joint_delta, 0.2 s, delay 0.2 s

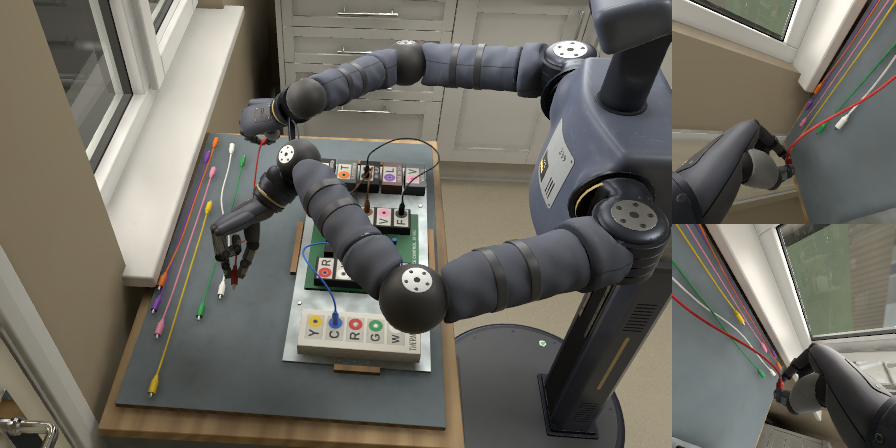R joints 80 19 -72 78 29 -100 35, 674 -164 144, 0 -53 -85, 100 0 0, 0, tips 15 38 124, 15 60 126, 7 45 63, -10 43 57, -22 41 51. L joints 88 26 -85 83 39 -96 45, 666 197 144, 0 53 -85, -100 -5 -3, 0, tips 15 -38 125, 16 -59 127, 6 -45 63, -10 -43 56, -22 -42 51. Torso joints 632. Base. Camera 445 889 977, 5 -70 -71, -100 -8 1

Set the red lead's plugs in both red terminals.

R488502609566577478574500t501511496i502489497m500500500r500500501l500500500 L484619612638591507564501t502487495i502514496m500500500r500500499l500500500 B500500500
